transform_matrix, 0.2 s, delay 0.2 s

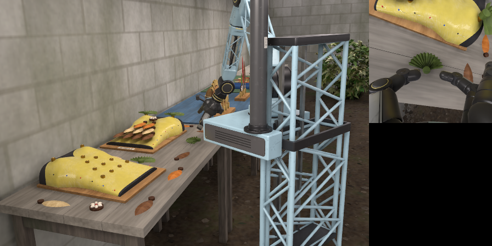R 689 -178 892, 51 25 -82, 65 -74 18, 41, tips 0 -33 158, 30 125 157, 0 31 160, -30 125 157. Base. Camera -791 1042 1399, 77 -58 -25, -61 -79 -4
matrix: 0.565 0.648 0.511 0.689 0.626 -0.740 0.246 -0.178 0.537 0.181 -0.824 0.892; gripper: 0.041; thumb: 0.000 -0.033 0.158; index: 0.030 0.125 0.157; middle: 0.000 0.031 0.160; ring: -0.030 0.125 0.157
base: 0.000 0.000 0.000

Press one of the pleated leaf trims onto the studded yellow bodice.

matrix: 0.565 0.648 0.511 0.689 0.626 -0.740 0.246 -0.179 0.537 0.181 -0.824 0.878; thumb: 0.000 -0.034 0.158; index: 0.030 0.124 0.157; ring: -0.030 0.124 0.157
